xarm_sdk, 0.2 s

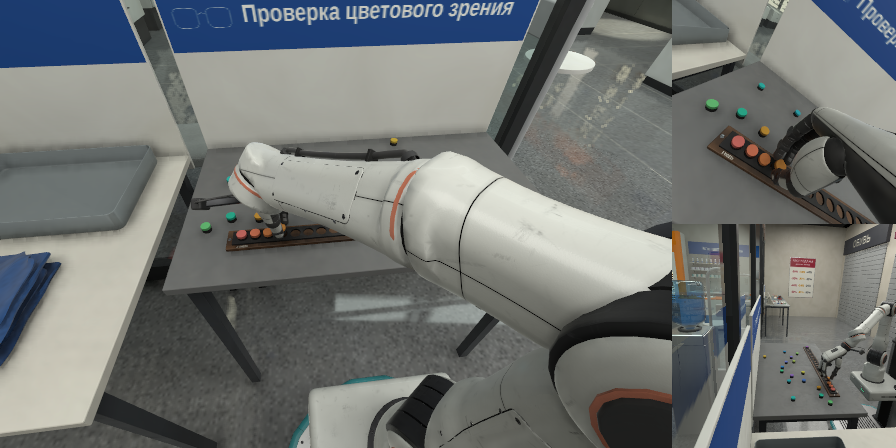R 501 229 52, 4 0 -100, 100 0 4, 15, tips 21 48 177, 34 83 178, 9 85 178, -14 61 80, -31 59 72. Base. Camera 19 148 564, 67 -8 -73, -11 -99 0
arm.set_servo_cartesian([501.4, 228.6, 51.6, 177.6, 0.2, 90.1])
arm.set_gripper_position(92)
arm.move_thumb(21.5, 48.1, 177.1)
arm.move_index(33.8, 83.1, 177.9)
arm.move_middle(8.9, 85.3, 178.3)
arm.move_ring(-14.3, 61.1, 79.6)
arm.move_little(-31.3, 59.4, 72.4)
base.move(0.0, 0.0, 0.0)

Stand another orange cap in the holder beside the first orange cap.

arm.set_servo_cartesian([502.5, 227.3, 52.0, 177.6, 0.2, 90.2])
arm.set_gripper_position(1)
arm.move_thumb(20.7, 56.4, 175.0)
arm.move_index(33.7, 80.8, 176.8)
arm.move_middle(8.6, 79.0, 175.6)
arm.move_ring(-14.8, 60.7, 79.9)
arm.move_little(-30.7, 59.4, 72.4)
base.move(-0.2, 0.0, 0.0)
